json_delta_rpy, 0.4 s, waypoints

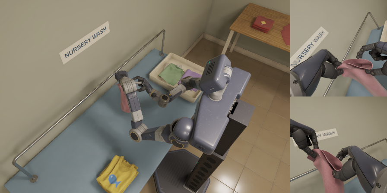R 548 -20 1141, 88 39 -27, 47 -70 53, 43, tips 15 18 124, 24 76 125, 6 76 125, -10 40 66, -22 39 60. L 587 43 1208, 37 -14 -92, -68 63 -37, 0, tips 15 -35 125, 23 -48 125, 5 -49 126, -10 -42 56, -22 -42 51. Base. Camera -16 730 2218, 32 -52 -79, -83 -55 3

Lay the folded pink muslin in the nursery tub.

{"right": {"position": {"x": 10.0, "y": -0.6, "z": -1.0}, "thumb": {"thumb_x": 0.2, "thumb_y": -0.1, "thumb_z": 0.0}, "index": {"index_x": 0.0, "index_y": 0.1, "index_z": 0.0}, "middle": {"middle_x": 0.0, "middle_y": 0.2, "middle_z": -0.2}, "ring": {"ring_x": 0.0, "ring_y": 0.0, "ring_z": 0.1}, "little": {"little_x": 0.6, "little_y": 0.4, "little_z": -0.3}}, "left": {"position": {"x": 0.2, "y": 0.1, "z": 0.0}, "thumb": {"thumb_x": 1.8, "thumb_y": -19.9, "thumb_z": -6.8}, "index": {"index_x": -2.3, "index_y": 8.3, "index_z": -3.4}, "middle": {"middle_x": -0.1, "middle_y": 8.8, "middle_z": -4.8}, "ring": {"ring_x": -0.2, "ring_y": -0.3, "ring_z": -0.1}, "little": {"little_x": 0.4, "little_y": 0.0, "little_z": -0.1}}, "base": {"forward": 0.0, "left": 0.2, "turn_left": 0.0}}
